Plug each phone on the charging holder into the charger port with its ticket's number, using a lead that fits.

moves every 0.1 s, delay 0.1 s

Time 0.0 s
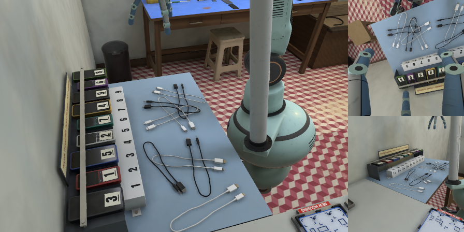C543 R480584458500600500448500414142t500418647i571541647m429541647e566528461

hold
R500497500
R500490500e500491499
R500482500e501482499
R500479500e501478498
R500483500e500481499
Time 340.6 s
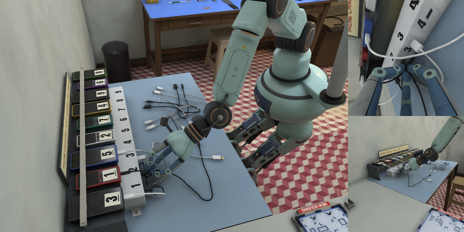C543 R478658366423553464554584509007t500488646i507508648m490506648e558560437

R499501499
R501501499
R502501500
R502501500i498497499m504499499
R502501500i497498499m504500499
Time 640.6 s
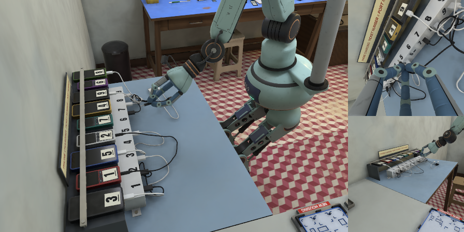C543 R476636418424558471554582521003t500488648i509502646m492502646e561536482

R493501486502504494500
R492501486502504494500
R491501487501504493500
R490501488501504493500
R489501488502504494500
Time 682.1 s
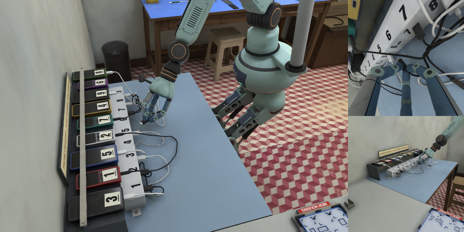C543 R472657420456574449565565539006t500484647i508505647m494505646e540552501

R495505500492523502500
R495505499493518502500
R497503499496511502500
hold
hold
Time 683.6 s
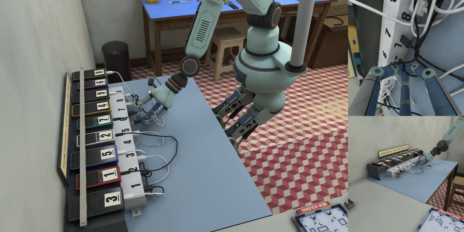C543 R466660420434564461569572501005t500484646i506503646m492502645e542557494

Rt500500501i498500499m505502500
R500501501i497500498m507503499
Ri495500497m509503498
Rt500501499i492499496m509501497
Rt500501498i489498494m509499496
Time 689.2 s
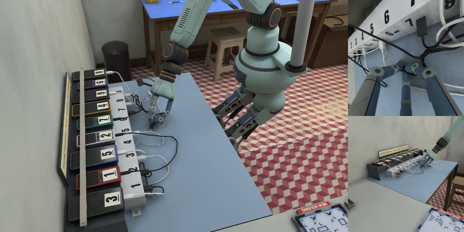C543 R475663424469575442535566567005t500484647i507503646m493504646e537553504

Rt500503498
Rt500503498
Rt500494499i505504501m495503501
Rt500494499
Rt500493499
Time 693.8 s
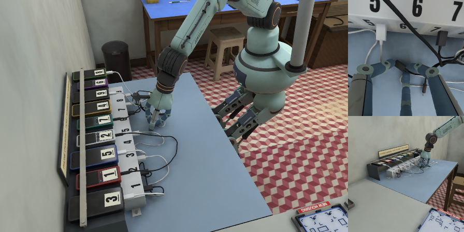C543 R475663421471596494514511598026t500465647i512507647m488507646e540565488

R500500499
hold
hold
hold
Ri494497499m505497499
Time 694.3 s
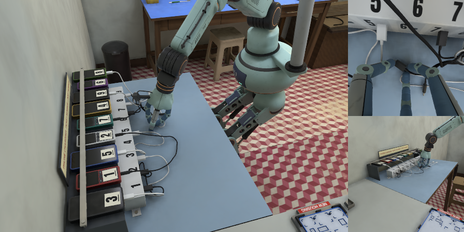C543 R475663421471596494514511598026t500465647i512507647m488507646e540565488

hold
Ri494497499m505497499
Ri495497498m505497499
Ri492496497m506497499
Ri491497496m507498498
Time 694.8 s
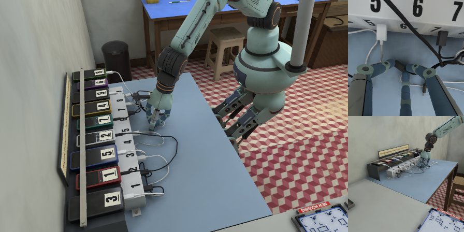C543 R475663421471596494514511598020t500465647i508503647m492504647e540565488

Ri489498495m509498497
Ri488499494m511499495
Ri487500494m512500494
hold
hold
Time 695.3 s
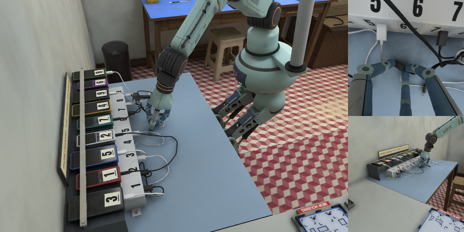C543 R475663421471596494514511598019t500465647i507503647m492503647e540565488

hold
R500498500495500499500
R500495501490500498500
R499494502487499496500
R499494503486498495500
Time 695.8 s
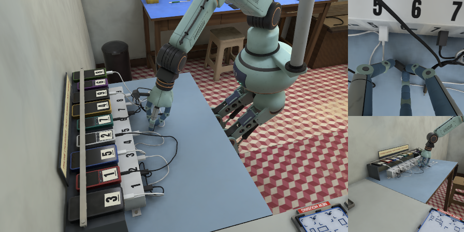C543 R475662421473595484514520597019t500465647i507503647m492504647e539562491

R499494502485499494500
R498494502485501494500
R498495502485502495500
R499495502485503495500
R499496503486504496500
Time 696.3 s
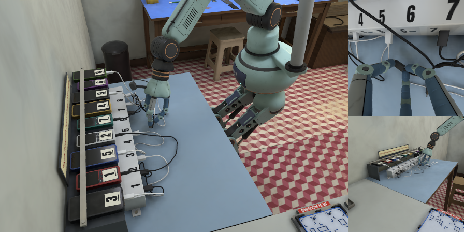C543 R475659421483590459517544588019t500465647i507504647m492504647e537557499

R499496502488505497500
R499498501493504498500
hold
hold
hold
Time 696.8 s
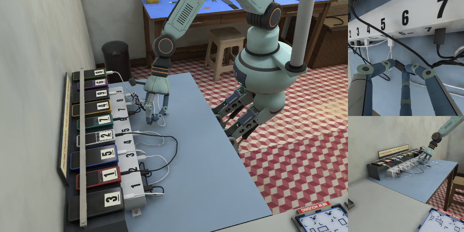C543 R475657422484584448524555580019t500465647i507504647m492504647e536554503

Rt500509500i497499498m504499498
Rt500505502i496499497m506498496
Rt500506502m508498496
Rt500507501i493500496m510498495
Rt500510499i490500495m512498494
Rt500511499i488500495
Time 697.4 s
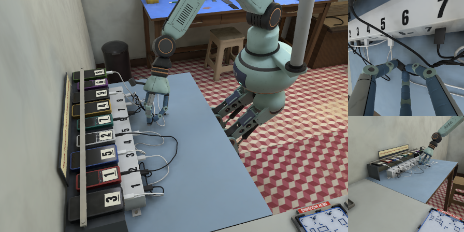C543 R475657422484584448524554580014t500472648i508503646m492503646e536554503

Rt500511498i488501496m512499494
hold
hold
hold
R500500500495506499500
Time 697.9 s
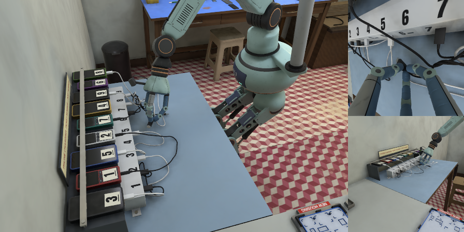C543 R475657422484584448524554580006t500485647i508505647m492505647e536554503

R498500500490512498500
R497501500491518499500
R497501499493523499500
R498502499495525499500
R497502499496526499500
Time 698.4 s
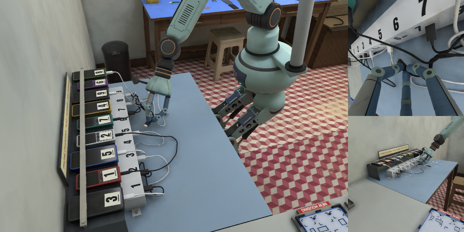C543 R473657421472577443544563564006t500486647i508505647m492505647e537553504

R497503498496526499500
R496503497495526500500
R496503498495526501500
R495503497495525501500
R495503497497522500500
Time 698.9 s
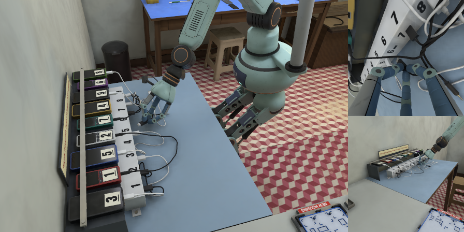C543 R471659420448573456568567530006t500486647i508505647m492505647e541553498

R495504497499518499500
R497503498500511500500
hold
hold
hold
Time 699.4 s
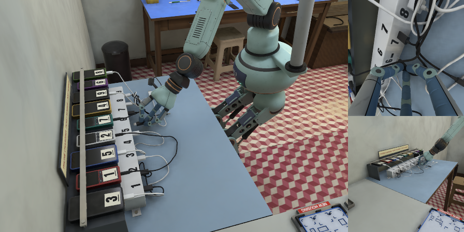C543 R468660420438572469574567509006t500486647i508505647m492505647e543557493

hold
R500500500
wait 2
R498499500500501502500
R496498499501501504500
R495498499502501505500
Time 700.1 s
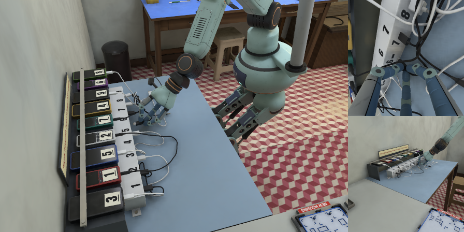C543 R468660420437571469572568509006t500486647i508505647m492505647e543557493

R495498499501501505500
R496499499
hold
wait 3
R499500501
R498499501
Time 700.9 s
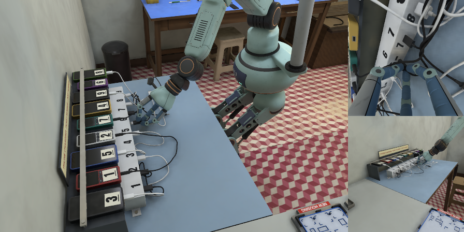C543 R466659419433568471569572509006t500486647i508505647m492505647e543558492

R498499500
R498499500
R498500500
R497500499
hold
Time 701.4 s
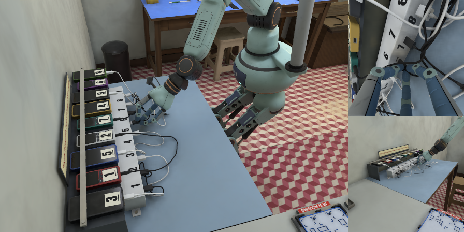C543 R465659419433568471569572509006t500486647i508505647m492505647e542558492

hold
R499500500
hold
hold
R498500499
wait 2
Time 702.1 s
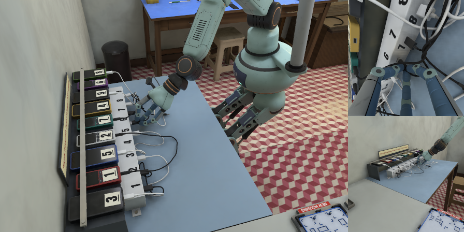C543 R464659419433568471569572509006t500486646i507506647m492506647e542559492

R498500500
hold
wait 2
Rt500497501i497495498m504495498
R498500499500500501500t500495501i495493496m506492496
Rt500494501i493491495m508490495
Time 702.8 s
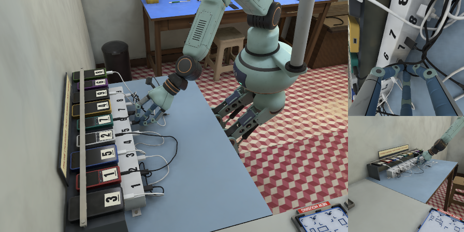C543 R464659419433568471569572509006t500486646i508506647m492506647e542559492

Rt500495500i490491493m510490493
Rt500499500i488493493m512492493
Rt500503500i486496493m513495493
Rt500504499i494501497m505501497
Rt500507499i487501492m511501493
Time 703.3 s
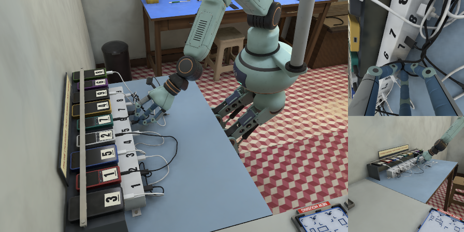C543 R465659419433568471569572509007t500481647i508500645m493500645e542559491

R497501500t500508498i484501490m514501491
Rt500509498i479499488m519499489
Rt500508497i477497485m523496485
Rt500505497m522495485
Rt500503497
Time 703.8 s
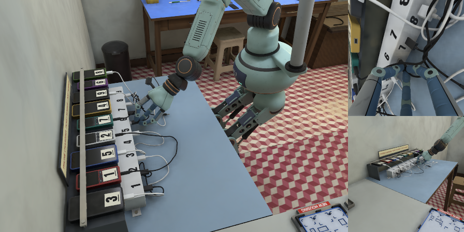C543 R464659419432567471568573509005t500487647i507506645m493506645e542559491

hold
hold
Rt500497501i491493495m509493495
Rt500496503i486489492m514489492
Rt500496503i485488490m514489491
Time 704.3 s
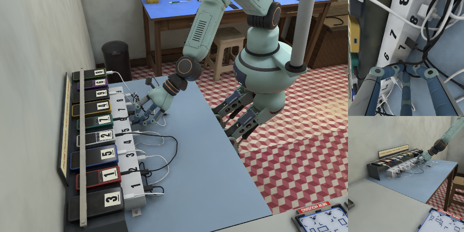C543 R464659419432567470568572509005t500486646i507505645m493505644e542559491

Ri483489488m516490490
Rt500502500i480492485m519492487
Rt500505498i478495486m522495486
R497502499
R496503499
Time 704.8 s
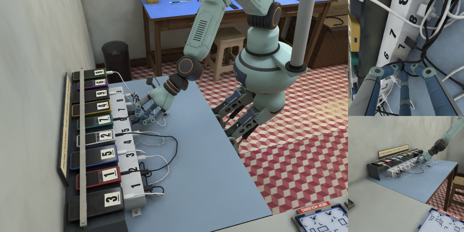C543 R465659419432567470568572509006t500482648i507500645m492501645e542559491

R495502499
R494501499t500504498i489499493m513498493
Rt500505497i484498489m518497489
Rt500506496i480497487m522496485
Ri478496485m522495485
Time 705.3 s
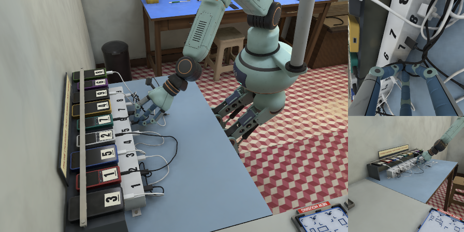C543 R464659419432567471568572509005t500484647i508503645m493504645e542559491

Rt500505498
Rt500505499
R497500500
hold
R496500499t500498502i487492494m511491494
R494500499t500497502i486490493m514488491
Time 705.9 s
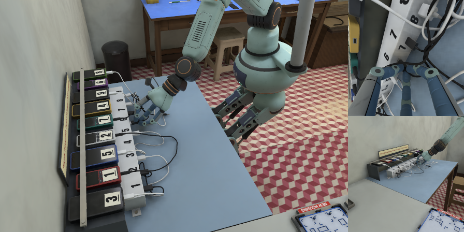C543 R463659419432567470568572509005t500486646i508505644m493505644e542559491

R493500499t500496502m514487490
R491500498i484490490m516487488
R490500498t500499500i482490487m518487486
R489500498t500501499i480491486m519489486
R489498498
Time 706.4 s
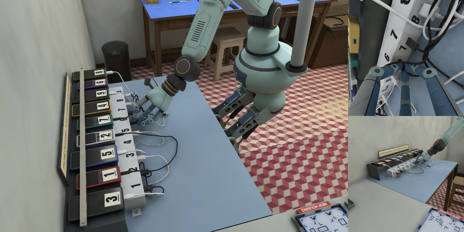C543 R463659418433568471569572509006t500482648i507502645m492502645e541560491

R488498498t500505498i488497493m512497493
Rt500506498i483495490m517494490
Rt500507498i480492487m520492487
Rt500503499i481490486m519489486
R491500498t500501500i482488486m518488486
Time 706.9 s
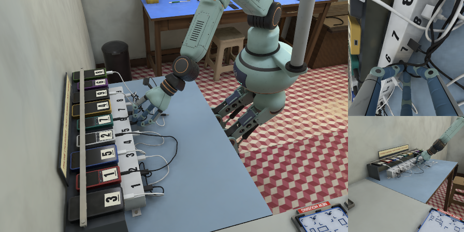C543 R462659418433568471569572509006t500487646i507507645m493507645e541560491

Rt500498500i482487486m517486486
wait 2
R493500499
R494500499
R496500499
R497500500t500499501i491494496m509494496
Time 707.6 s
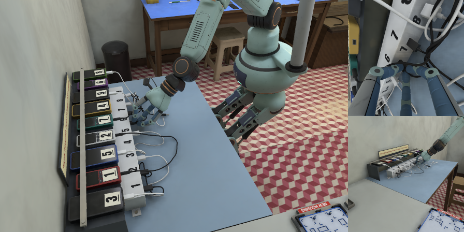C543 R462659418433568471569572509006t500485646i507504644m493505644e541560491

R499501500t500500501i486492494m514492494
R500501500t500501502i486493495m514493495
R501502500t500503501i484493493m515493493
R501502500t500505499i481493488m519493488
R501502500t500507497i478494486m521493486
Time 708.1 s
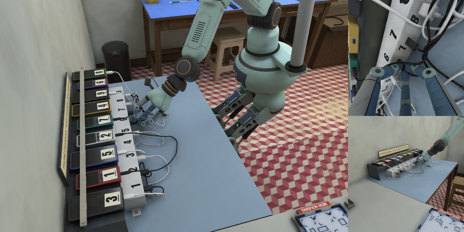C543 R463660419432567471568573509006t500483648i507502646m492502646e541560491

hold
hold
Rt500502498i507507501m494506501
Rt500496498i514511501m487511501
Ri515513500m485512500
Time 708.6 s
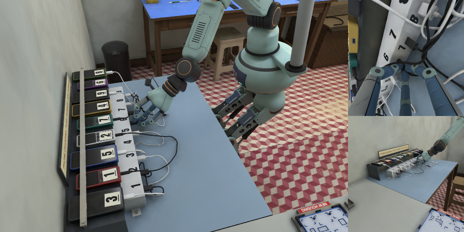C543 R463660418432567471568573509009t500483648i509504646m491504646e542560491

R501501500t500495498i514510500m490507500
Ri511509500m498501500
Ri509508502
Rt500499500
Rt500500501i507507503m501499500
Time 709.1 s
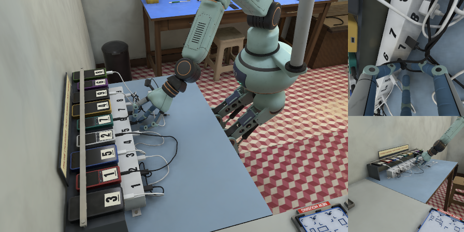C543 R463660418432567470568573509029t500478645i519510645m481512646e542560491

Ri506507503
hold
Rt500500501i504506502
Rt500501501i504506502
Ri503506502
Ri503505502
hold
Ri503504501
R502500502
R503499502i502504501
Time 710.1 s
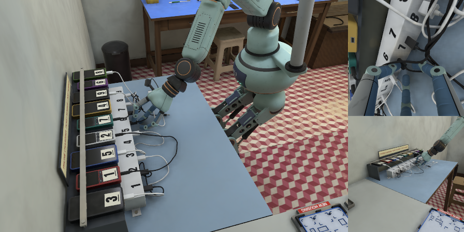C543 R463660418432567470568573509028t500479647i520512647m481511646e542560491

R503498502
R505495503
R508491503t500501500i503504501
R513484504
R517477505
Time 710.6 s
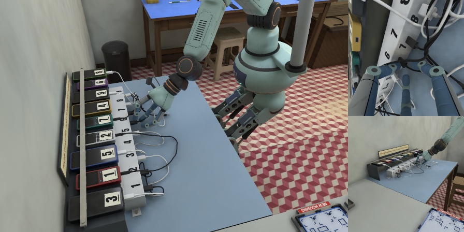C543 R465658419432567470568573509027t500479647i519511647m481511646e543558492

R519471506t500499500
R518470505i499498499
R515473505i497496499
R513477504
R509486502i498498499
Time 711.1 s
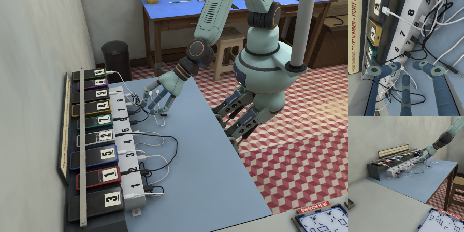C543 R474644422432567470568573509028t500479647i520513647m481511646e550547498

hold
hold
R499500500
R499499501501499500500t500495500i505502500m496502500
R499498504505493502500t500485500i513507500m487507500
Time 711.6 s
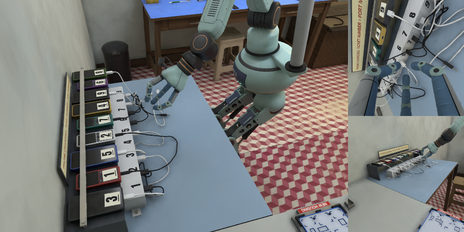C543 R476640422432567470568572509027t500479647i518511646m481511646e552544500

R499498507510484505500
R498498510514477508500
R498497512517473509500
R498498514519471509500i502501500
R498498514519471509500
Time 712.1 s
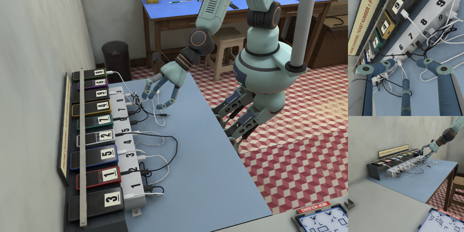C543 R475639426435567463552574543055t500464647i530517647m469518646e551541505

R497498513519471509500
R497499513519471510500
R498499513519472510500
R498500513518472510500
R497500513517471510500
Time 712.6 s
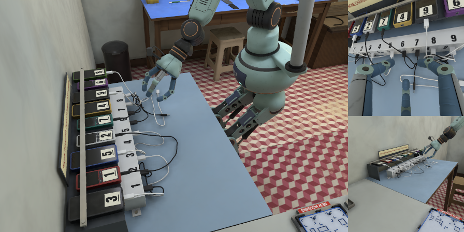C543 R474638433444570455503556583056t500464647i531518647m469518646e550538512

R497500513517471511500
R498500513516472511500
R498501512514473510500
R498502512513473511500
R497502513513471512500
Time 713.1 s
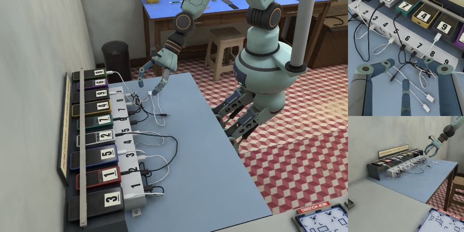C543 R473639440455574450449525583056t500464647i531518647m469518646e549536517

R497502513513470513500
R497502513512469514500
R498503513512469514500
R498504513512469513500
R498504513513469513500
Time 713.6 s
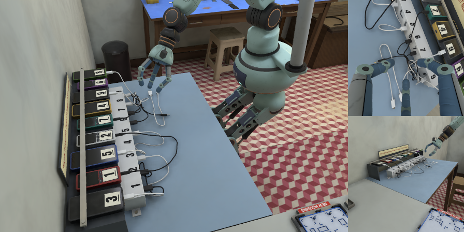C543 R472640447465576445411491544056t500464647i531518647m469518646e547536521

R497504513513469513500
R497504512512469512500
R497505511512469511500
R497506512513469511500
R498506512513469511500
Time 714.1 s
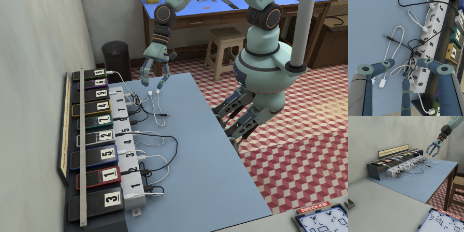C543 R471642454478581446408465484056t500464647i531518647m469518646e543538523

R498507511513469510500
R498508511514468509500
R497508511514468509500
R498509511514468508500
R498511510514469506500
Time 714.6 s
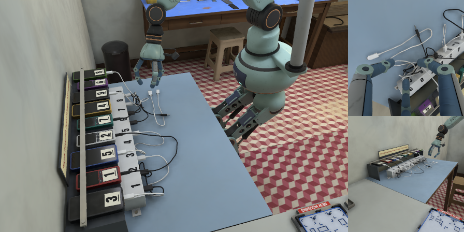C543 R470646460490591459443461428056t500464647i531518647m469518646e539542522

R498512510514468506500
R498515510514468505500
R498517510515468503500
R498519509515471502500
R499520508513475501500
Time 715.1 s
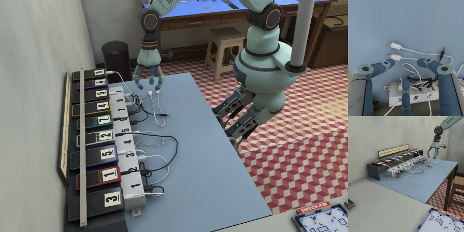C543 R468654467499598481499481402056t500464647i531518647m469518646e533548517

R500515505508483500500
R500506502504493500500
hold
R500500500500500500500
hold
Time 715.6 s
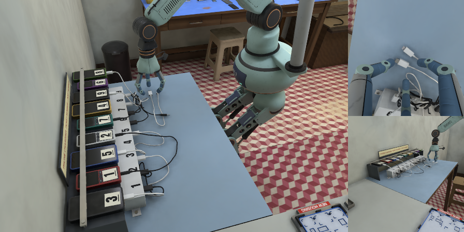C543 R468660470501600495525494403056t500464647i531518647m469518646e531553513

Rt500501500i498499500m502499500
Ri495498502m505498502
hold
Ri495498502m504497502
Ri495497501m504497501
